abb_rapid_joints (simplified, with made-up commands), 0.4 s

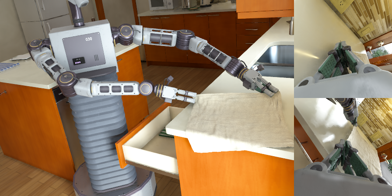R joints 63 -21 -87 53 -132 13 -10, 537 482 951, 31 90 -31, 90 -18 39, 2. L joints 32 76 -42 65 37 -10 116, 684 814 958, 86 36 -35, 45 -22 87, 2. Torso joints 345. Camera 1808 94 1546, -91 12 -39, 19 97 -14
T_ROB_R: MoveAbsJ [63.0,-20.7,-86.7,52.7,-131.8,13.0,-10.0], v10, fine, tool0;
T_ROB_R: g_MoveTo 1.6;
T_ROB_L: MoveAbsJ [32.0,76.2,-42.5,65.4,37.0,-9.7,116.3], v10, fine, tool0;
T_ROB_L: g_MoveTo 1.6;
Set_torso [345.2];

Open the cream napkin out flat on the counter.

T_ROB_R: MoveAbsJ [63.5,-20.6,-87.3,52.8,-130.9,12.7,-10.4], v10, fine, tool0;
T_ROB_R: g_MoveTo 0.0;
T_ROB_L: MoveAbsJ [32.5,76.1,-42.9,65.3,37.3,-9.8,115.8], v10, fine, tool0;
T_ROB_L: g_MoveTo 0.0;
